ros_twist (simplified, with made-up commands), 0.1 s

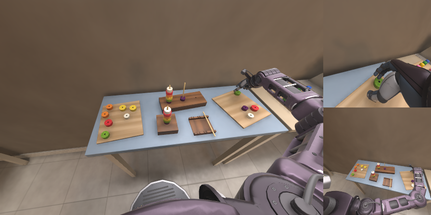R 538 -576 931, 31 21 -93, 55 -84 -1, 37, tips 13 15 104, 20 65 106, 6 64 105, -8 34 55, -18 33 50. Base. Camera 126 -20 1355, 64 -13 -76, -20 -98 0

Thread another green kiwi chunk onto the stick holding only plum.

twist: {linear: {x: -0.002, y: -0.112, z: -0.065}, angular: {x: 0.00, y: -0.03, z: -0.08}}
gripper: {position: 0.037}
thumb: {thumb_x: 0.000, thumb_y: 0.000, thumb_z: 0.000}
index: {index_x: 0.000, index_y: 0.000, index_z: 0.000}
middle: {middle_x: 0.000, middle_y: 0.000, middle_z: 0.000}
ring: {ring_x: 0.000, ring_y: 0.000, ring_z: 0.000}
little: {little_x: 0.000, little_y: 0.000, little_z: 0.000}
cmd_vel: {linear: {x: 0.000, y: 0.000}, angular: {z: 0.00}}
